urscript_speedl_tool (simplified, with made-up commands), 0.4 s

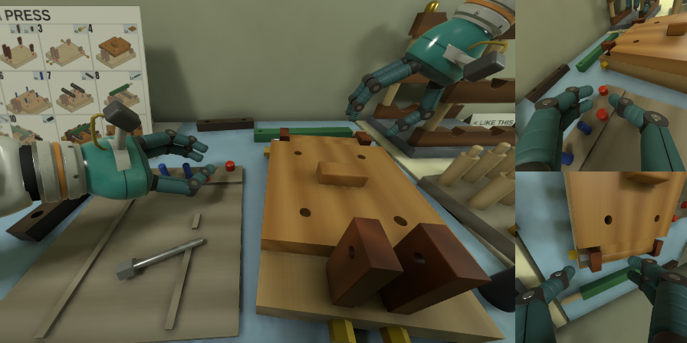R 220 135 309, -38 91 14, -92 -39 6, 76, tips 0 -47 145, 12 46 147, -12 46 147. L -96 177 239, 64 41 65, 56 34 -76, 22, tips 0 19 145, 12 -19 146, -12 -19 146. Base. Head 0 40. Camera 242, 0 64 77, 100 0 0

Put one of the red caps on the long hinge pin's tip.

right: speedl(in_tool([0.000, 0.000, 0.000, 0.00, 0.00, 0.00]), a=5)
right: rq_move(102)
right: set_thumb([0.000, 0.000, 0.000])
right: set_index([0.000, 0.000, 0.000])
right: set_middle([0.000, 0.000, 0.000])
left: speedl(in_tool([-0.006, 0.009, 0.039, 0.03, 0.04, -0.01]), a=5)
left: rq_move(207)
left: set_thumb([0.000, 0.000, 0.000])
left: set_index([0.000, 0.000, 0.000])
left: set_middle([0.000, 0.000, 0.000])
set_base([0.000, 0.000, 0.000])
set_head([0.00, 0.00])
